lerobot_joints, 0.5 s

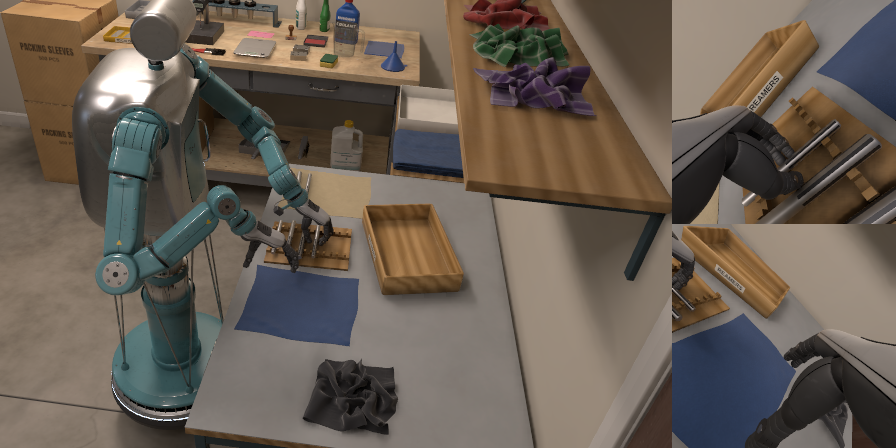R joints -6 40 7 143 31 -89 27, 358 -309 970, 0 0 -100, 100 0 0, 96, tips 15 -12 123, 21 106 124, 4 106 125. L joints 51 10 -81 85 12 -74 74, 476 -22 827, 0 0 -100, -100 10 0, 20, tips 15 -29 124, 21 -64 126, 4 -64 125. Torso joints 364. Base. Camera 446 -1463 1960, 5 80 -59, 100 -2 6
{"right_j1.pos": -6.4, "right_j2.pos": 39.8, "right_j3.pos": 7.3, "right_j4.pos": 142.6, "right_j5.pos": 31.1, "right_j6.pos": -89.4, "right_j7.pos": 26.7, "right_grip.pos": 100, "right_thumb_x.pos": 15.0, "right_thumb_y.pos": -12.0, "right_thumb_z.pos": 123.1, "right_index_x.pos": 21.2, "right_index_y.pos": 105.6, "right_index_z.pos": 124.3, "right_middle_x.pos": 4.0, "right_middle_y.pos": 106.3, "right_middle_z.pos": 125.3, "left_j1.pos": 51.2, "left_j2.pos": 9.5, "left_j3.pos": -80.7, "left_j4.pos": 84.6, "left_j5.pos": 12.1, "left_j6.pos": -73.5, "left_j7.pos": 73.6, "left_grip.pos": 20, "left_thumb_x.pos": 15.0, "left_thumb_y.pos": -29.5, "left_thumb_z.pos": 124.3, "left_index_x.pos": 20.8, "left_index_y.pos": -64.1, "left_index_z.pos": 125.8, "left_middle_x.pos": 4.2, "left_middle_y.pos": -63.9, "left_middle_z.pos": 125.1, "t1.pos": 364.3, "forward.pos": 0.0, "left.pos": 0.0, "turn_left.pos": 0.0}

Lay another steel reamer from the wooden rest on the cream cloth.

{"right_j1.pos": -6.4, "right_j2.pos": 39.8, "right_j3.pos": 7.3, "right_j4.pos": 142.6, "right_j5.pos": 31.1, "right_j6.pos": -89.4, "right_j7.pos": 26.7, "right_grip.pos": 100, "right_thumb_x.pos": 15.0, "right_thumb_y.pos": -12.0, "right_thumb_z.pos": 123.1, "right_index_x.pos": 21.2, "right_index_y.pos": 105.6, "right_index_z.pos": 124.3, "right_middle_x.pos": 4.0, "right_middle_y.pos": 106.3, "right_middle_z.pos": 125.3, "left_j1.pos": 50.9, "left_j2.pos": 9.5, "left_j3.pos": -80.8, "left_j4.pos": 84.1, "left_j5.pos": 11.8, "left_j6.pos": -73.0, "left_j7.pos": 73.7, "left_grip.pos": 11, "left_thumb_x.pos": 15.0, "left_thumb_y.pos": -33.5, "left_thumb_z.pos": 124.3, "left_index_x.pos": 20.8, "left_index_y.pos": -57.1, "left_index_z.pos": 124.8, "left_middle_x.pos": 4.2, "left_middle_y.pos": -58.9, "left_middle_z.pos": 125.1, "t1.pos": 364.3, "forward.pos": 0.0, "left.pos": 0.0, "turn_left.pos": 0.0}
